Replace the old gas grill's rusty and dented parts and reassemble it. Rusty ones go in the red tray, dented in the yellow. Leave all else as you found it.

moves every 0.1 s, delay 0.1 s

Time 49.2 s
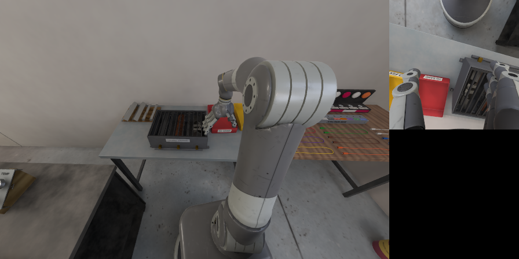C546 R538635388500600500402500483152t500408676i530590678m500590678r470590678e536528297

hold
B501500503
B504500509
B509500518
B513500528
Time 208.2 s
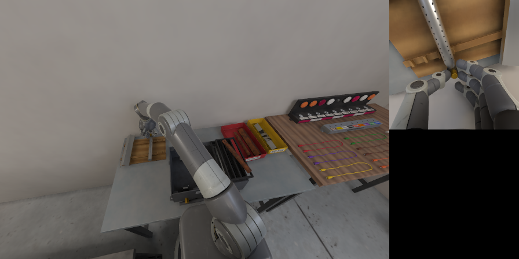C546 R415688421489598515402487515015t500480676i530513677m500519679r470513677e482585340

R500499500i500508501r500508501
R500493500r500506501
R501486500i500503500m500500499
R501480498m500500499
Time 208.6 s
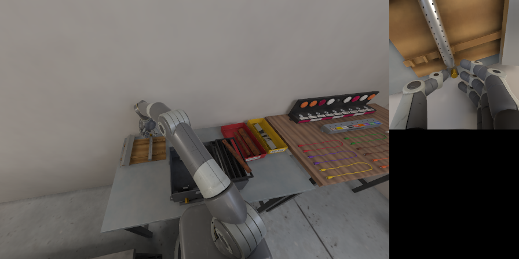C546 R415687421489598515402487515027t500474676i530522678m500524679r470522678e482584340

R501479496500498499500t500498499i500503500m500502499r500503500
R502483485498494498500t500496499i500504500m500504500r500504500
R505490471495489497500t500497500r500504500
R507495464494486496500
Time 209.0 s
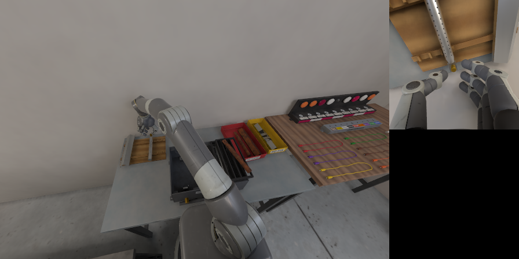C546 R415679420490598514402488513028t500473676i530525678m500525678r470524678e483578338

R507500462494485495500e501484490
R505505465494486495500
R504510470495489496500
R504512481496493497500
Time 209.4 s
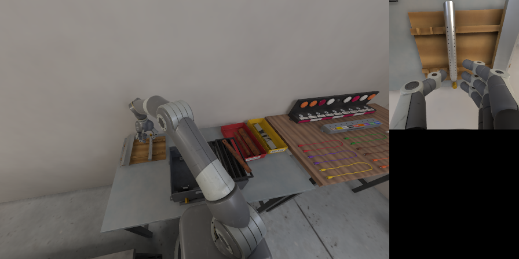C546 R418678402494600503401495490033t500471676i530527678m500527678r470527678e485570334

R503513491
R500509497499499499500
hold
hold
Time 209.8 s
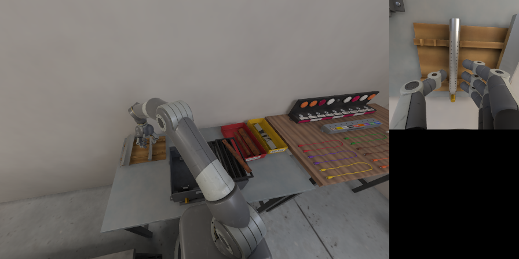C546 R419683397497600500401497484033t500471676i530527678m500527678r470527678e484571334

R501500501
hold
hold
hold
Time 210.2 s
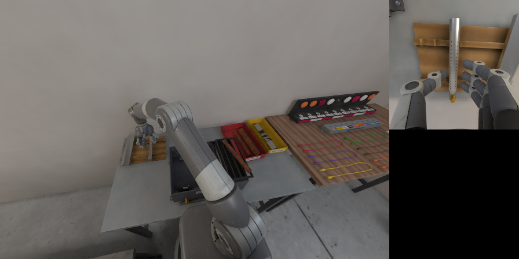C546 R419683397498600499401497483033t500471676i530527678m500527678r470527678e484571334

R500499503500500503500
R500500507499499505500
R501505507499499505500
R501510505499500504500
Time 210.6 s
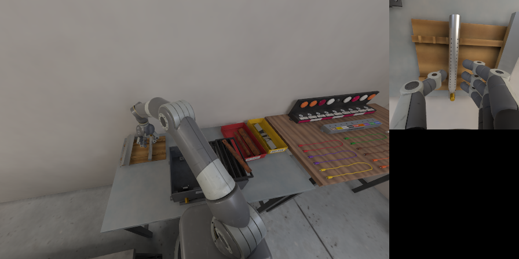C546 R419683398494600499402494483033t500471676i530527678m500527678r470527678e486571335

R500513503
R500514501
R500513500
R500509500t500505500i500496500m500496500r500496500
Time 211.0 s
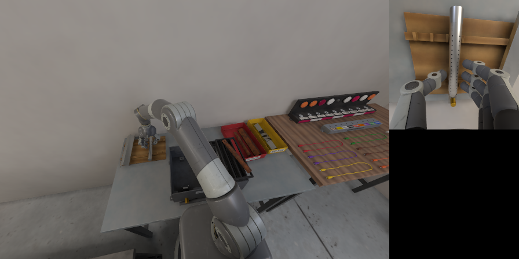C546 R419689400490600498402490483033t500471676i530527678m500527678r470528678e487574338

R500505500t500512500i500488500m500488500r500488500
R500502500t500512500
Rt500502499i500501500m500501500r500500499
R501502500500500500500t500503497i500503499m500504499r500499498
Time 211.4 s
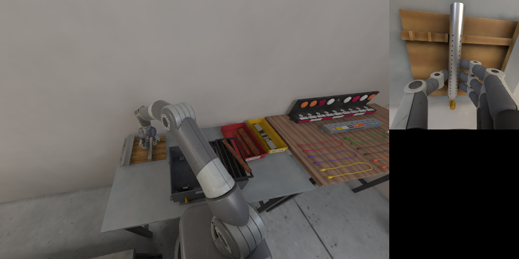C546 R419691400490599498402490482021t500476677i530520679m500520679r470523679e486575339

R501502500t500504497m500503499
Rt500510498i500493499m500494499r500491499
Rt500510498m500492499r500490499
Rt500511498i500493499r500489498
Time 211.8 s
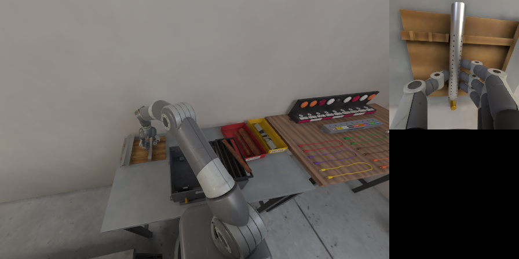C546 R419691400490599498402490482021t500477676i530521678m500521678r470524678e486575339

Rt500512496
Rt500513496i500494498
Rt500513495m500494498r500490497
Rt500514495i500493498r500489497
hold
Rt500515494i500492497m500493497r500488496
hold
R501500500t500517494i500491497m500492498
R501493500
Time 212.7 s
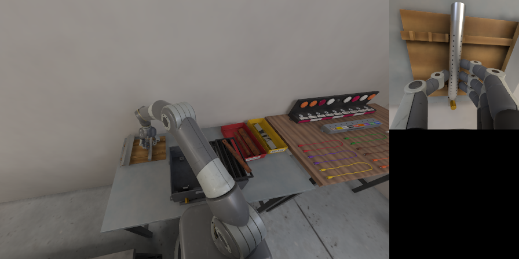C546 R419691400490599498402490482019t500477676i530520678m500520678r470523679e487575339

R501484500t500518493m500491497r500487496
R500475501t500518493i500489496m500490496r500491498
R500469500
R503464497t500520492i500488496m500489496
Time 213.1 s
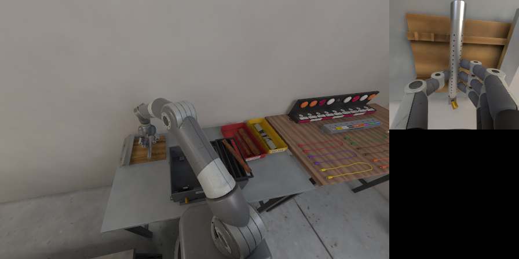C546 R419687400490599498402490482019t500478676i530521678m500521678r470520678e488572337

R508459493
R514459488t500521491r500490497
R519463485
R524469481t500522490i500487495m500488495r500489496
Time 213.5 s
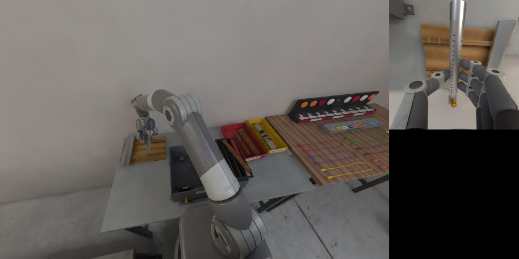C546 R423668397490599499402490482019t500478676i530520678m500520678r470520678e492561332

R528474477
R532478473t500523490i500486495m500487495r500488496
R536481470
R539485467499500500500t500525489i500485495m500486495
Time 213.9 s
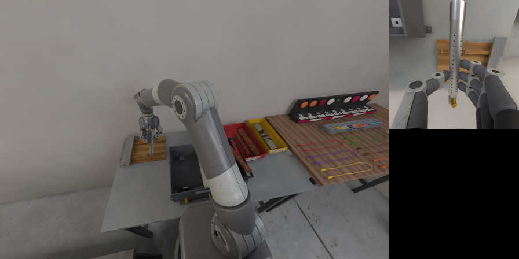C546 R435657387490599499402490482018t500479676i530520678m500520678r470520678e503546322

R541488466
R541491466t500526488i500484494m500485494r500487495
R541494466499500500500
R542496466t500527487m500484494r500486495
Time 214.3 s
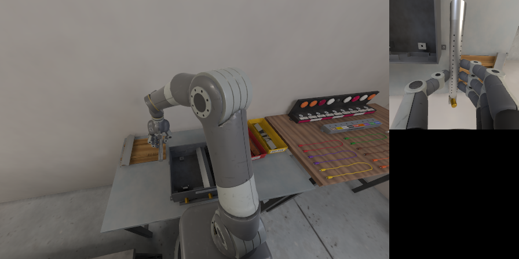C546 R450652374489599499402489482018t500479676i530520678m500520678r470520678e515534307

R542498466
R542500465t500529486i500483493
R541501466
R538504469500501500500
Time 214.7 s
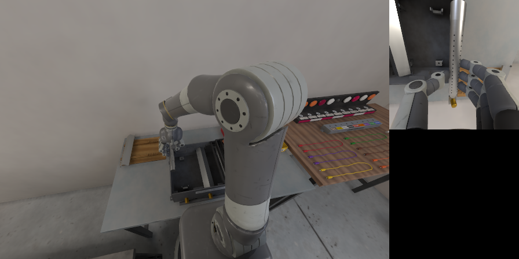C546 R468650359488599499402488483018t500479676i530520678m500520678r470520678e524526290

R532510473
R520521482
R508531491
R501537497
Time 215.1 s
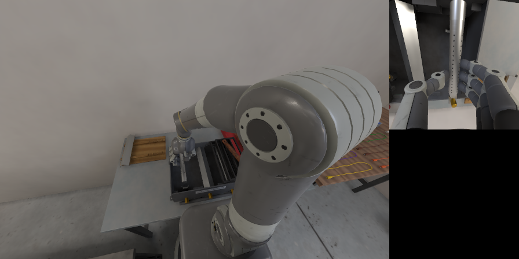C546 R484656346488599499402488483018t500479676i530520678m500520678r470520678e528524279

R498537498
R498532498
R498525500
R498519500
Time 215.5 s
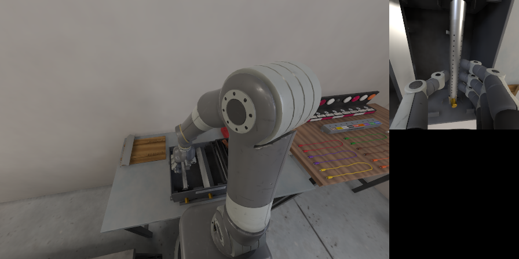C546 R484672344489599499402488483018t500479676i530520678m500520678r470520678e525527292

R499515500
R500508500
hold
R500499499
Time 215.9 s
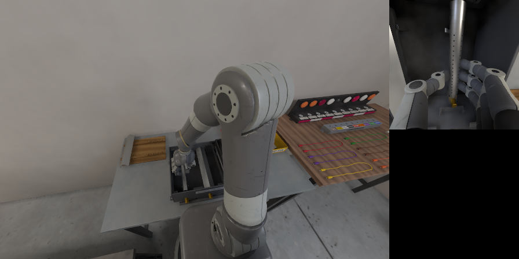C546 R484679344489599499402488483018t500479676i530520678m500520678r470520678e523529298

hold
Ri500482493m500483493
hold
R501500501500500502500
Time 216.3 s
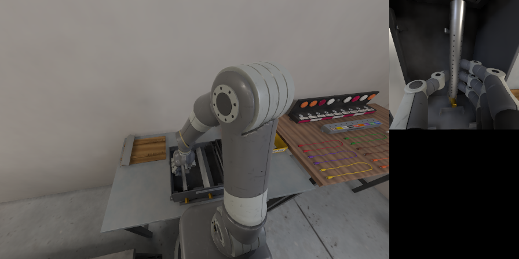C546 R483679344488599499402488483018t500479676i530520678m500520678r470520678e523529298

R501500501500500504500
R502500501500500505500
R501500502501500505500
R501501502501500505500
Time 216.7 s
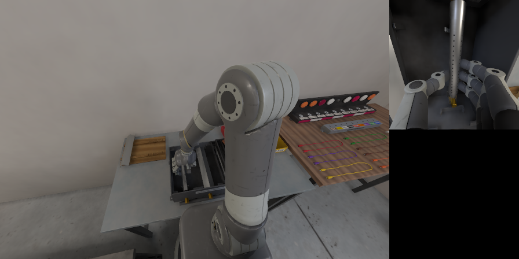C546 R484679344484599499403484483018t500479676i530520678m500520678r470520678e525529299

R502501501500501505500
R502501501500501504500
R501501501501500504500
R501500501501500504500
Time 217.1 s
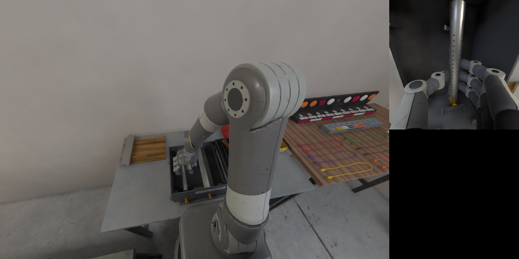C546 R484680345476597500404477484018t500479676i530520678m500520678r470520678e528529300

R502500501500500504500
hold
R500500500500500501500
R499501500
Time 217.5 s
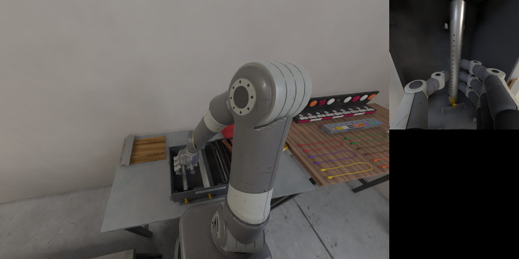C546 R484680345472596501405472484018t500479676i530520678m500520678r470520678e531529301

R500503499
R500505500
R500505500
R500504500
